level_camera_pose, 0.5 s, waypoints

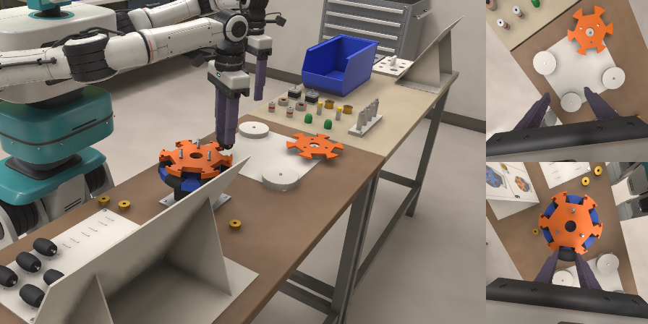R -15 486 1018, -1 100 0, -45 0 89, 43. L 44 469 1285, 0 100 0, 55 0 -84, 87. Base. Camera 1520, 3 48 88, 100 -6 0
R496621505499600500455500589043 L511617571500600500555500416087 B500500500

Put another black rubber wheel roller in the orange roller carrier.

R497623504500600500455500589034
